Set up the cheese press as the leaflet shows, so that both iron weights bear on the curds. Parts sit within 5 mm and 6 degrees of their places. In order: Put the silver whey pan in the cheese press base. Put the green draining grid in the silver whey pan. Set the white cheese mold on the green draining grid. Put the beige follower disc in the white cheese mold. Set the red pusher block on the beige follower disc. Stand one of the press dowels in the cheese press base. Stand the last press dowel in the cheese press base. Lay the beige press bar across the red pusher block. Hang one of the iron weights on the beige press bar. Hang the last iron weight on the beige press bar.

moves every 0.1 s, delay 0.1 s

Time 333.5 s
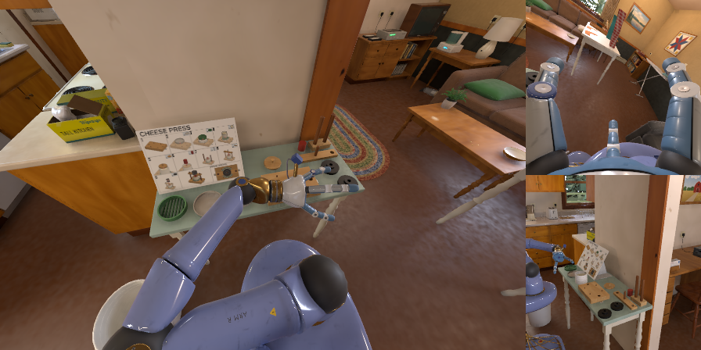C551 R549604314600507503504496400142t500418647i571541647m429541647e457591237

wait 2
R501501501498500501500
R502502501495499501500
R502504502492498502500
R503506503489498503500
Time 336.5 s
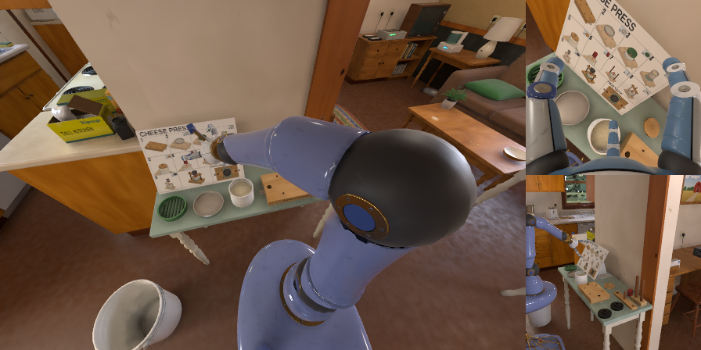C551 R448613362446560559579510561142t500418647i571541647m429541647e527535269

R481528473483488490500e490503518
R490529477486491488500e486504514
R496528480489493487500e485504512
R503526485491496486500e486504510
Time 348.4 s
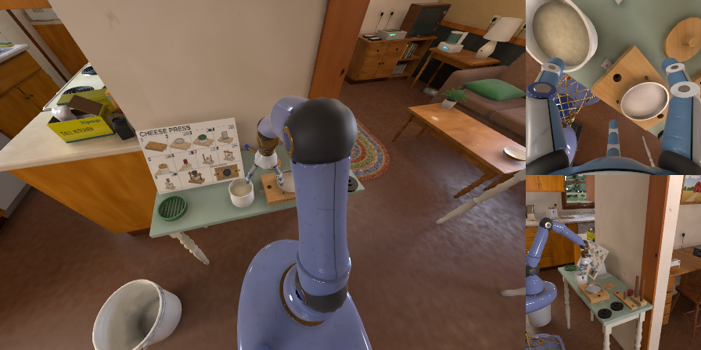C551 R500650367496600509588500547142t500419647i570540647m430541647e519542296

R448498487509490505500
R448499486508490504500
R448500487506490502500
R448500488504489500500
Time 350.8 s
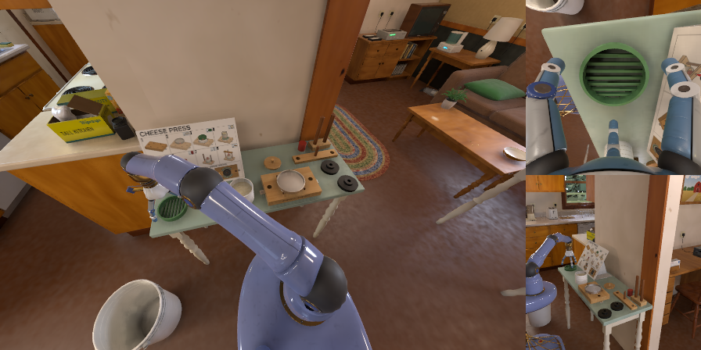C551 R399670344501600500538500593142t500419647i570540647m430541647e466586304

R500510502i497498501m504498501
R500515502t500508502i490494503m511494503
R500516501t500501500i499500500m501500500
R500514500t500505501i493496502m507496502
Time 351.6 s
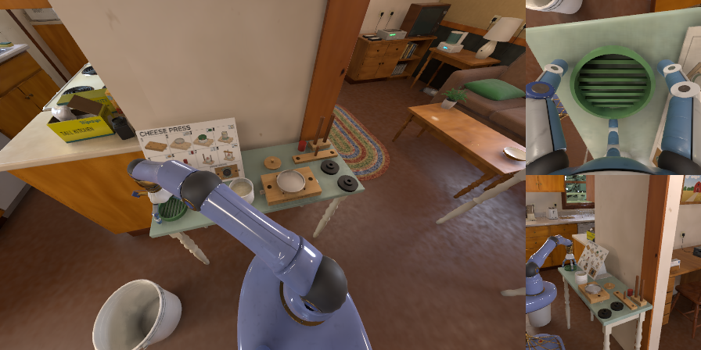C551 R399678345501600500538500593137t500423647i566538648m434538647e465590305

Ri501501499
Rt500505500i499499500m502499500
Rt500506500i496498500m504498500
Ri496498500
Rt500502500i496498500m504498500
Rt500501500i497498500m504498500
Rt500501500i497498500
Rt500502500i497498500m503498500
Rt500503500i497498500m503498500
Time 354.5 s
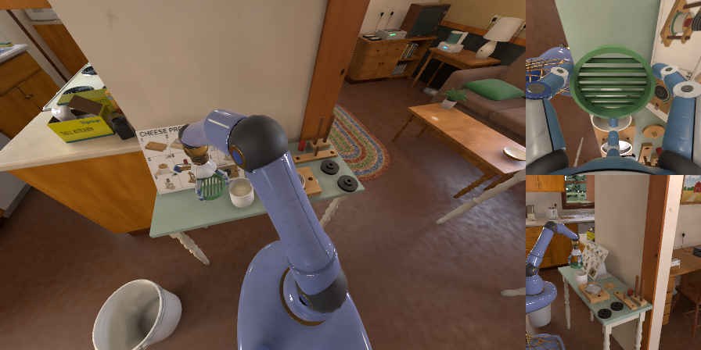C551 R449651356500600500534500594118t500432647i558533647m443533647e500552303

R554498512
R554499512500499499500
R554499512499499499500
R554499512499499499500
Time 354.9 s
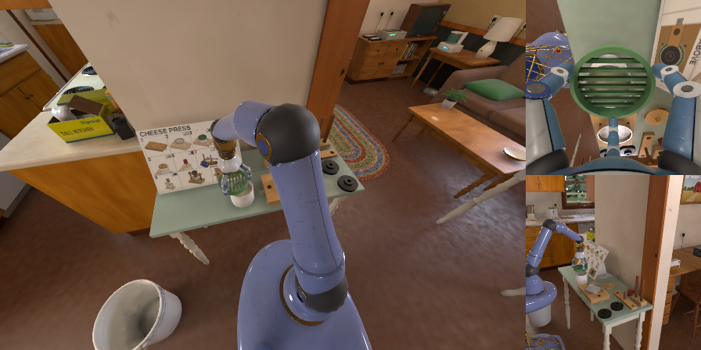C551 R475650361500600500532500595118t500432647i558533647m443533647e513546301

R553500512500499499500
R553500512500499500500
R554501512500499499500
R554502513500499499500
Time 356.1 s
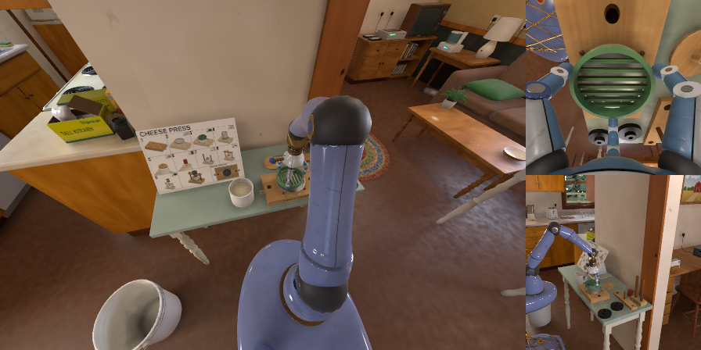C551 R532660374500600500528501596118t500432647i557533647m442533647e531548309

hold
R500500500
hold
hold
R500502501500499500500
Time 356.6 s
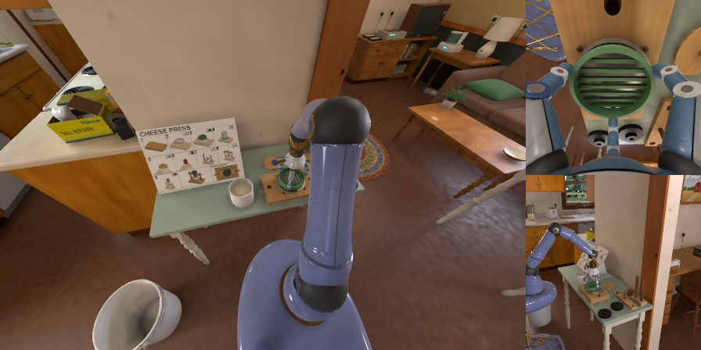C551 R534662374500600500528500596118t500432647i557533647m442533647e532549310

R500504501
R500504501500499500500
R500504500
R500505500
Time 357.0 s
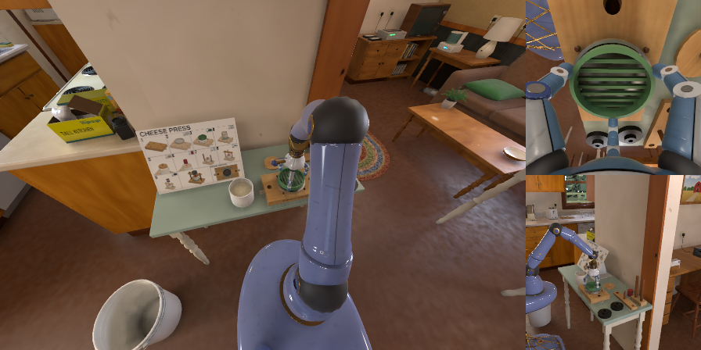C551 R534664375500600500527500596118t500432647i557533647m442533647e532549311

R500505500i480486501m521487501
R500505500
R500504500
R500504500
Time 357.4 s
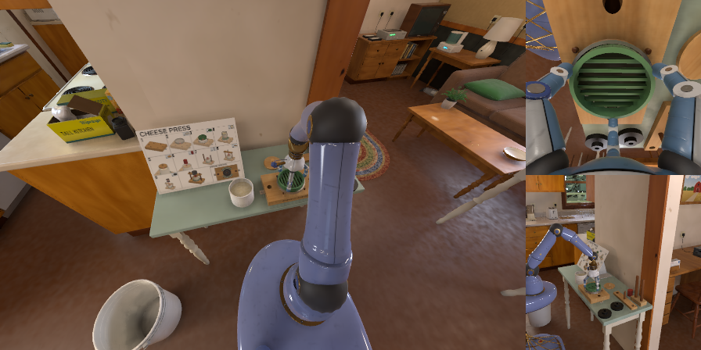C551 R534666375500600500527500596118t500431647i558533647m442533647e532550313

R500504500
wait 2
R500501500t500513501i485490501m516491501
Rt500504501i495497501m505497501
Rt500499500i501500500m499500500
Rt500499500i501501500m499501500
Rt500498500i501501500m498501500
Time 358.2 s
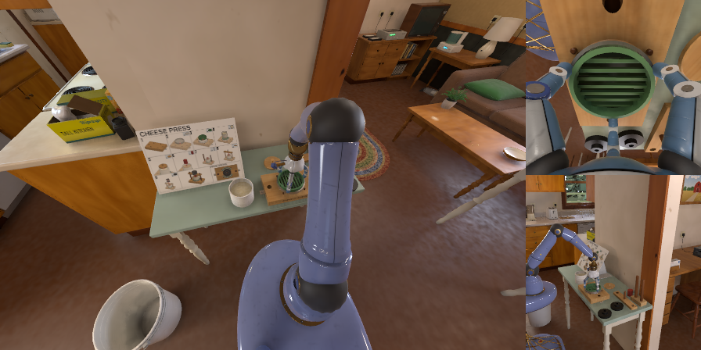C551 R534667375500600500527500596122t500430647i560533647m441534647e532551313

Rt500498500i502501500m498501500
Rt500494500i505503500m495503500
Rt500494500i506504500m493504500
Rt500495500i504503500m493504500
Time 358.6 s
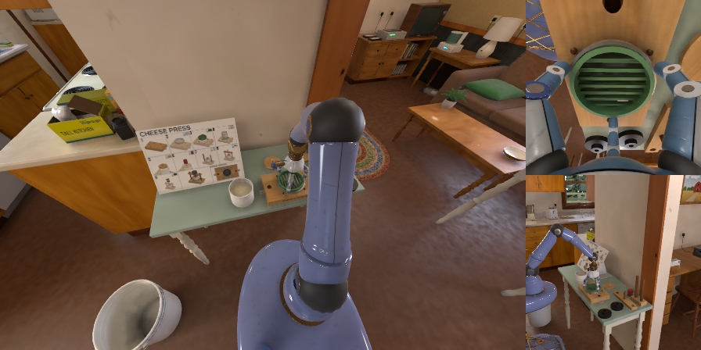C551 R534668375500600500527500596133t500424647i564536647m436537647e532551313

Rt500499500m497502500
R500498500t500501500m501500500
R500491500t500502500
R498483499
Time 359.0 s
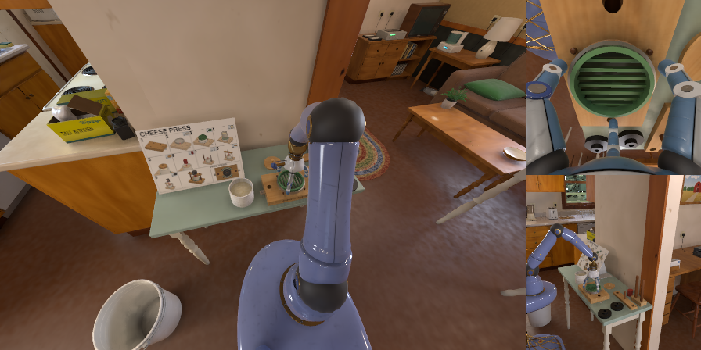C551 R534667375500600500527500596137t500423646i566538647m434538647e532551313

R487474495502501501500
R473468492504501503500
R459470487507502504500
R451478485508502504500
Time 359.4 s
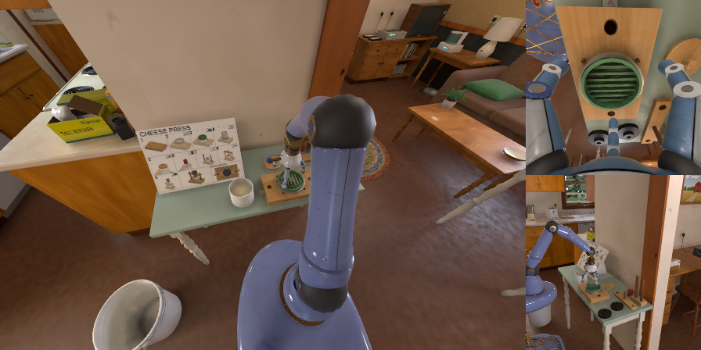C551 R523654372497600506529495596136t500424646i566538647m434538647e529544302

R447487484511502504500
R446492484513503504500
R445496482511503505500
R445498483509502505500
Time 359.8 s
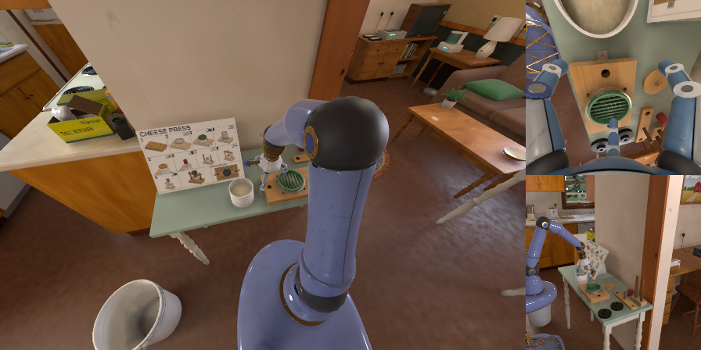C551 R500650365493597523533480592136t500424646i566538647m434538647e524539290

R447500484506502506500
R450500485502501507500
R463500489500501505500
R476500494500500503500
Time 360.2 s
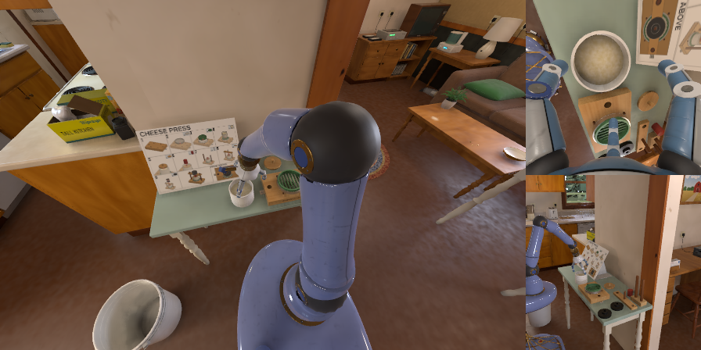C551 R481650360487595529537478590136t500424646i566538647m434538647e520539287

R488500497500500502500
hold
hold
hold
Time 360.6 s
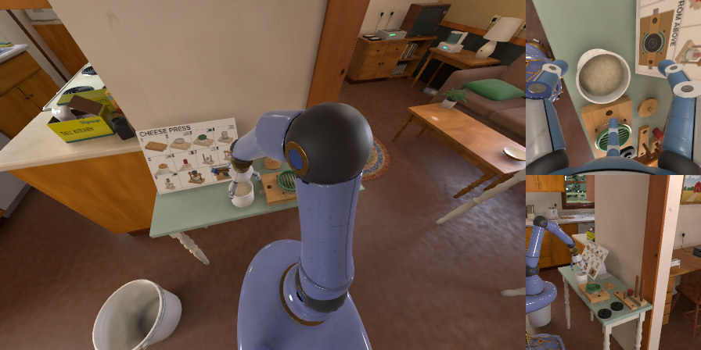C551 R477650359485595529538479590136t500424646i566538647m434538647e519539287

R501505500t500501500
R501513500t500505502i494496502m506496502
R500524501t500502500i499499500m501499500
R500531500t500503501i496498501m504498501
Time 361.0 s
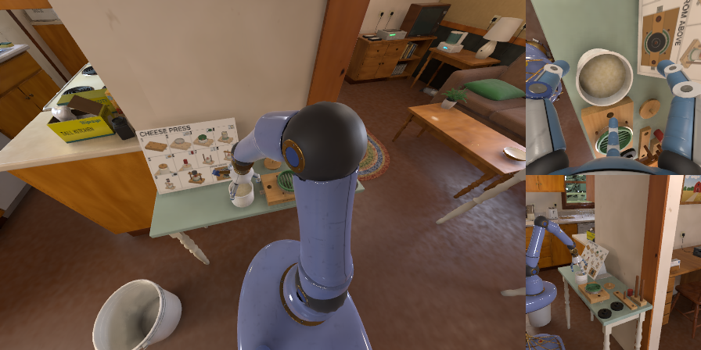C551 R477654359485595529538479590131t500426647i563536648m437536648e518540288

R500532500t500508501i489494502m511494502
R501528500t500499500i500500499m500500499
R500520500t500505501i493496501m507496501
R500512499t500496499i506504498m494504498
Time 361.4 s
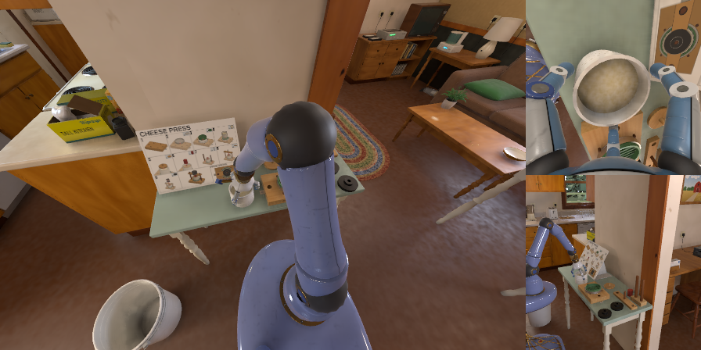C551 R477668359485595528538479590121t500430648i558534648m442534648e512544297

R500505499
Rm494503498
Rt500498499
hold
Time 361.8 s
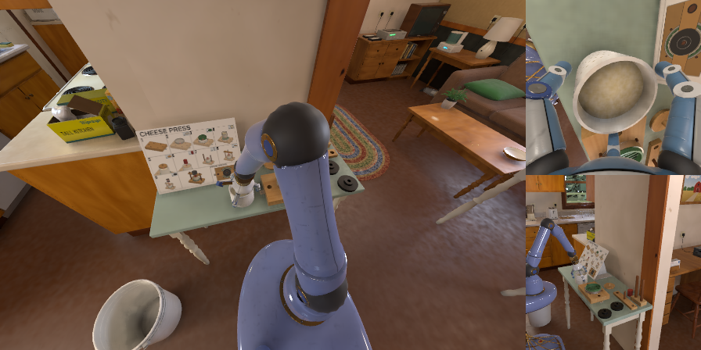C551 R477669359485595529538479590129t500427647i563536647m437536647e511545298

Rt500506500i499499500m502499500
Rt500507500i497498500m504498500
Rm504498500
Ri497498500m504498500
Ri497498500m504497500
Ri497498500m504497500
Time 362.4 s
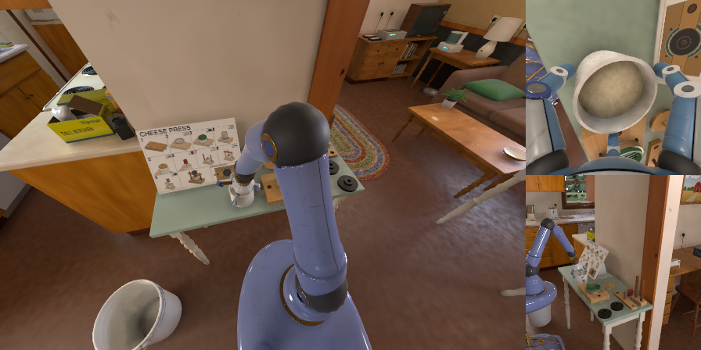C551 R477669359485595529538479590118t500434647i559534647m442533647e512545298

Rt500501500i497498500m504497500
Rt500502500i496498500m505498500
Rt500503500m505498500
Rt500503500i501500500m505498500
Rt500503500i501501500m501500500
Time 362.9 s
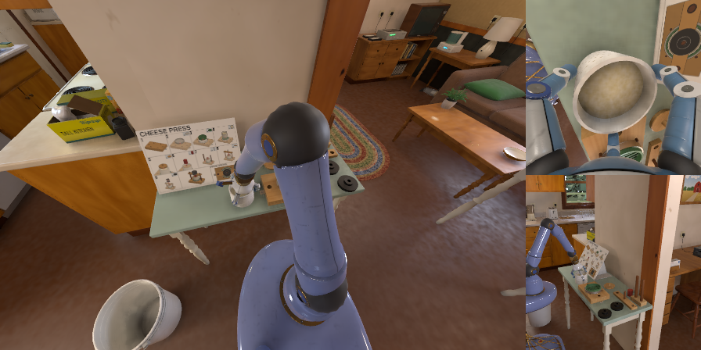C551 R477669359485595529538479590110t500436647i556532647m447531646e512545298

R500500500t500499500i499500500m501499500
Rt500510500i485491500m515491500
Rt500522499i470483498m530483496
R500499500t500531497i460477493m540477491
R500494500i462479494
R502487500
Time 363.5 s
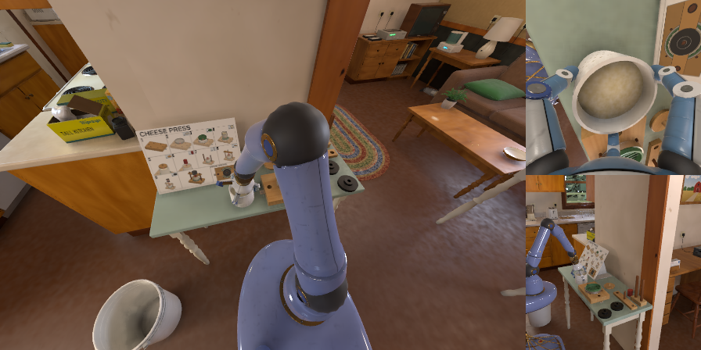C551 R477669359485595528538479590105t500439647i553530647m449529646e512545298

R509476502500502501500
R518469505500505501500
R532467508500508500500
R542470511500511500500
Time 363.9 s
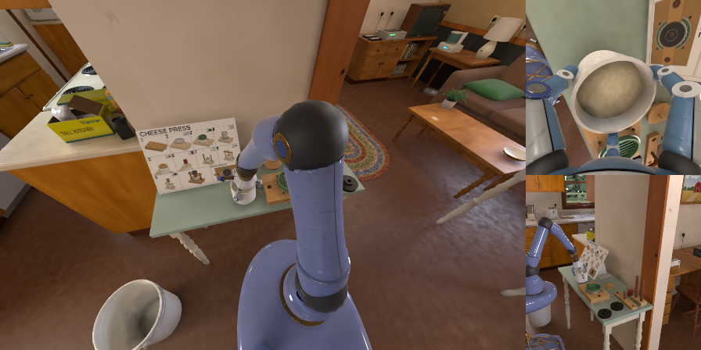C551 R481661360485595529541479589104t500438647i553529647m449528646e517542293

R548473513500512500500
R549476513499513500500
R550481513499513499500
R552485514500513499500
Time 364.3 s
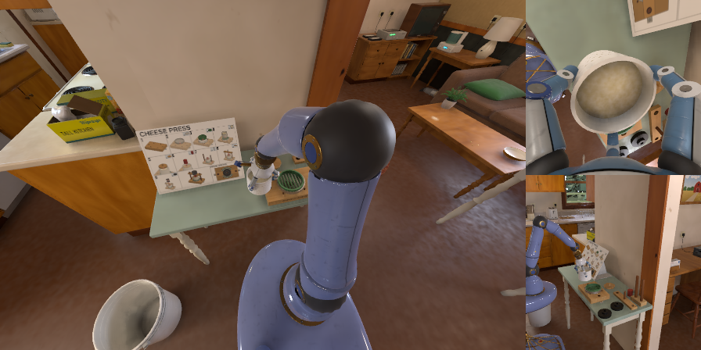C551 R500650365490595530555480581104t500438647i552529647m449528646e525538286

R553491515500514499500
R552497514500514500500
R546503512500512500500
R539507510500510499500
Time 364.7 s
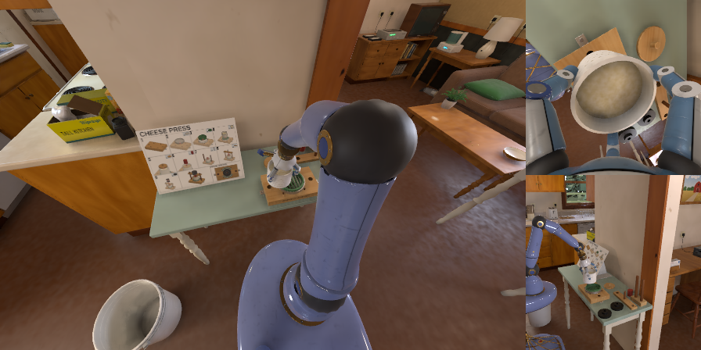C551 R522647371496595531570481569104t500438647i553529647m449528646e529538286

R525509506500506499500
R512509503500503499500
R504504500
hold
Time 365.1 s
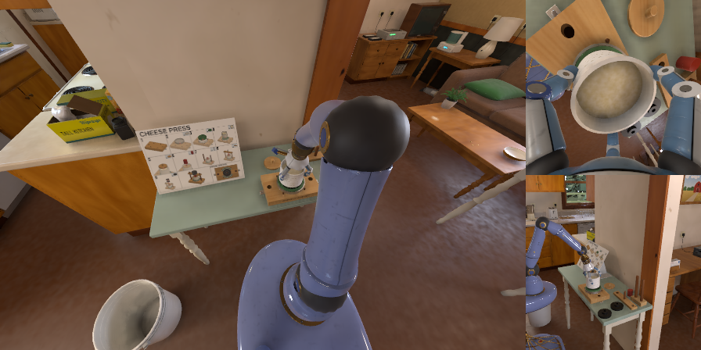C551 R533651374500595530576481562104t500438647i552529647m449528646e530539291

R500498500
hold
R499499500
R500501500
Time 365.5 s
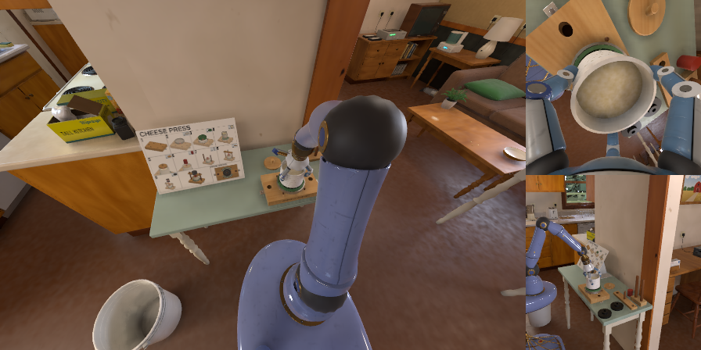C551 R534651374500595531576480561104t500438647i552529647m449528646e530540292

R501503501
R501503501
R500502500
R500503499
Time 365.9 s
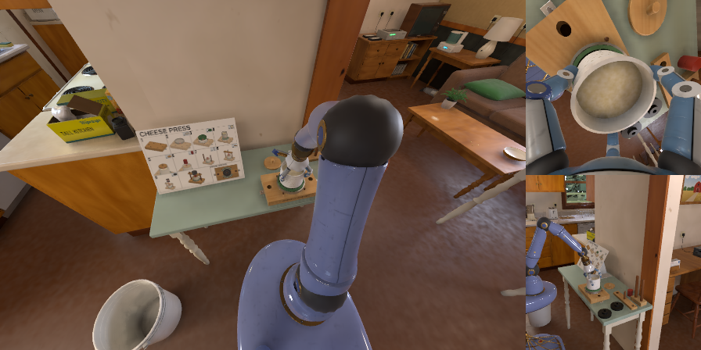C551 R534653374500595531576480562104t500438647i553529647m449528646e530540293

R500504500
R500505500
R500505499
R500504499
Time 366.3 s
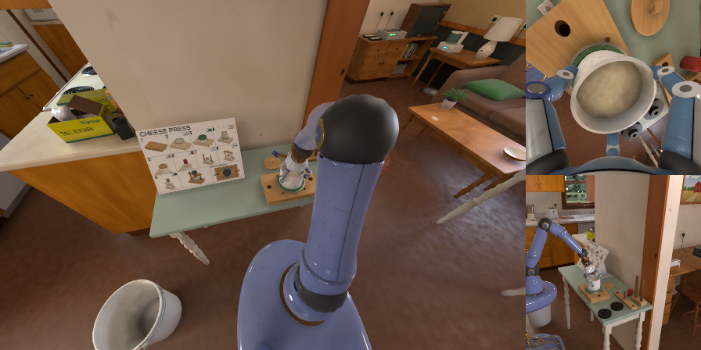C551 R534656374500595531576480562104t500438647i552529647m449528646e530541295

R500503500
hold
Rm538478491
hold
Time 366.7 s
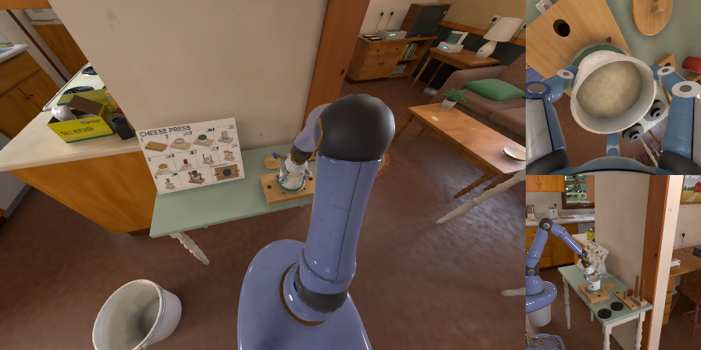C551 R534657375500595531576480561105t500438647i553530647m448528646e530541296

hold
R500501500t500516500i481490500m520488499
Rt500501500i500500501m501500500
Rt500499500i501500500m499501500
Rt500498500i501501500m499501500
Rt500498500i501501500m499501500
Rt500498500i502501500m498501500
Rt500493500i507504500m492505500
Rt500493500i507505500m492505500
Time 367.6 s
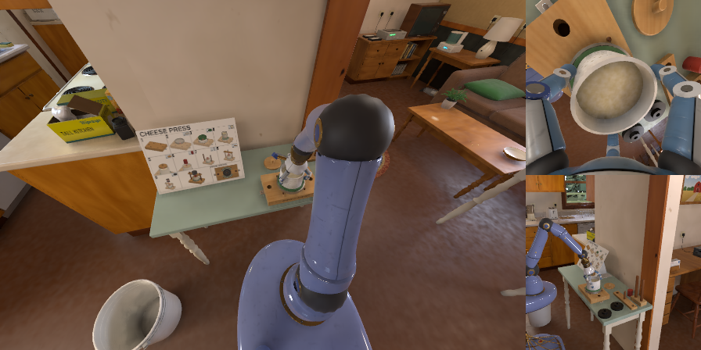C551 R534657375500595531576480562115t500433647i557532647m444531646e530541296

Rt500495500i504503500
Rt500499500m498502500
hold
hold
R500496500
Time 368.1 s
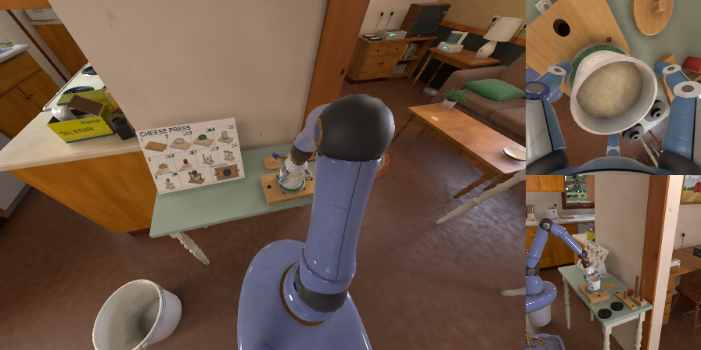C551 R534657374500595531576480562126t500429647i561535647m438535646e530541296

R500490499
R500481499
R500471500
R500470500
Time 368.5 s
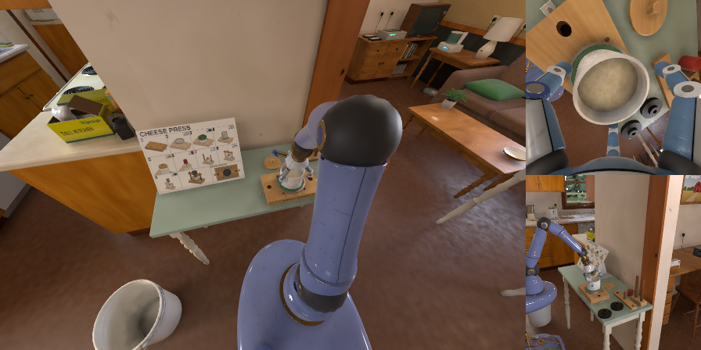C551 R534650374500595531576480562126t500429647i561535647m438535646e530539291

R500476500
R500486500
R500494501
hold
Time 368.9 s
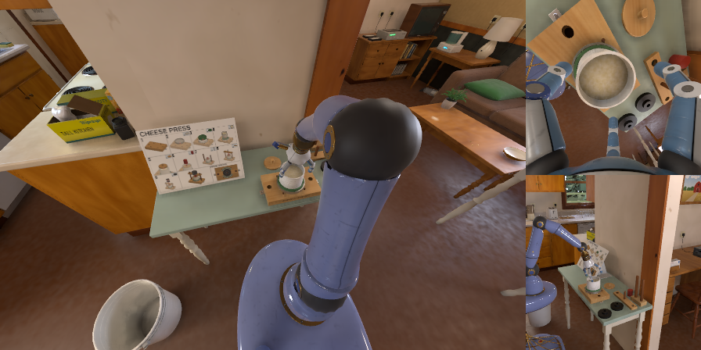C551 R534643374500595531576480562126t500429647i561535647m438535646e530538287

hold
hold
R499494502t500507500i496498499m506497500
R497489506500501500500t500513500i491495499m510494500
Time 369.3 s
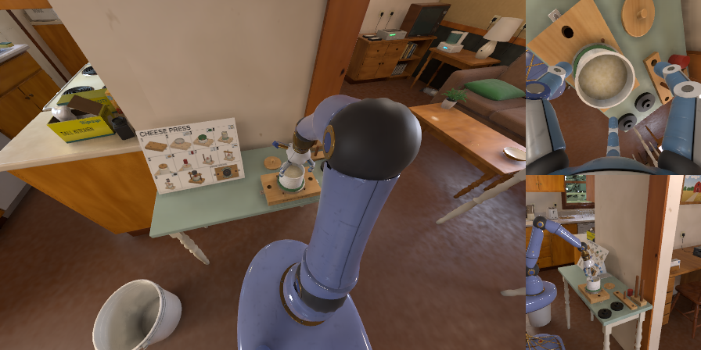C551 R534643375500595531576480562126t500429647i561535647m439535646e530538287

R490491519501501501500t500512500i490495500m511494500
R483497533501501502500i489494500m511494500
R479501542501502502500t500504500i489494500m511494500
R478503544502502502500t500503500i490494500m511494500
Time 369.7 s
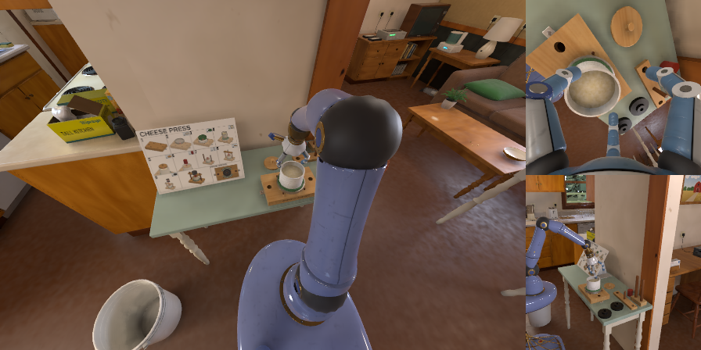C551 R527640387499595531578481560095t500442647i547528647m453527646e528541296

R478511542502502502500t500505500i490494500m511494500
R479521539502501502500t500508500i490494500m511494500
R481531535502501502500t500509500i490494500m510494500
R484537531t500509500i490494500m510494500
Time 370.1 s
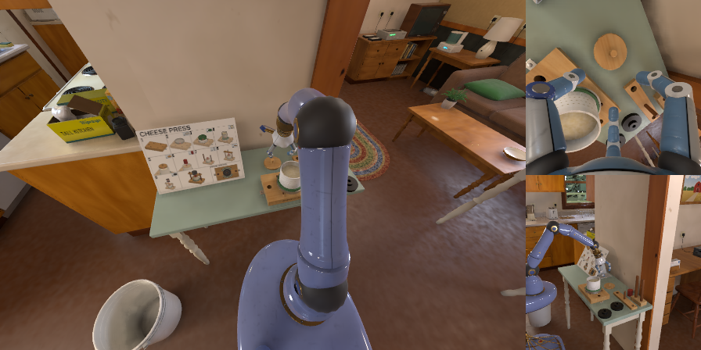C551 R519648404497595532580483557071t500450647i536521647m466520646e524550312

R487539525502501501500t500511500i490494500m510494500
R490537520t500512500i490494500m510494500
R493528514502500501500t500512500i496497500m504497500
R496518508t500512500i496497500m504498500
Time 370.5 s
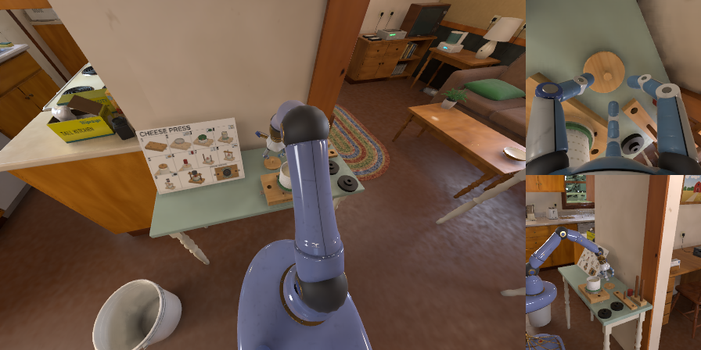C551 R514663413497594533581483556046t500464647i525514647m476514647e521560323

R498508504t500502499i496498499m503498499
Rt500509497i484491494m515491494
Rt500504500i498499500m501500500
Rt500503501
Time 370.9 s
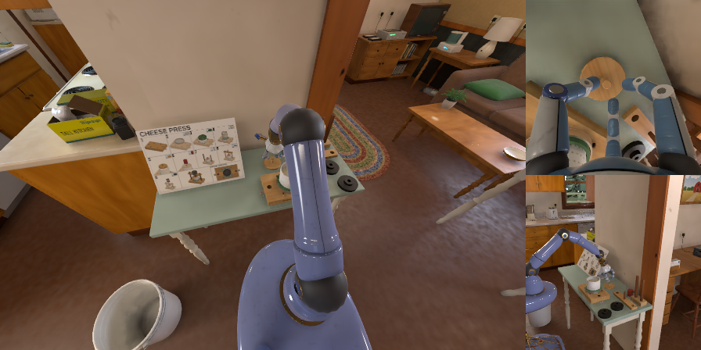C551 R514665414496594534581483556026t500473645i516509644m485509644e520562324

R501501499t500501502i506504503m493504503
R501506499
R501512500
R501518500
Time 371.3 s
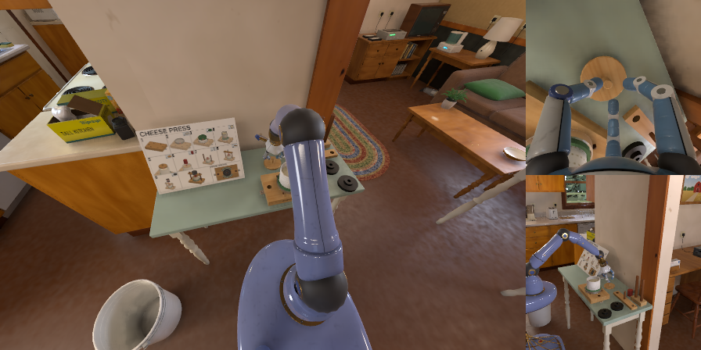C551 R514668414496594534581483556035t500474647i521512647m478513646e520563325

R501522500
R500519500
R500512500
R500506499
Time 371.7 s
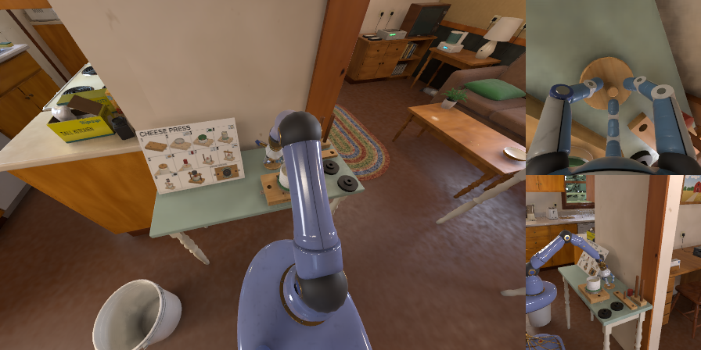C551 R514675414496594534581483556035t500474647i521513647m478513647e520566328

hold
R501501500
Rt500499500
Rt500503500i497498500m502499500
Rt500505500i496497500m504498500
Ri495497500
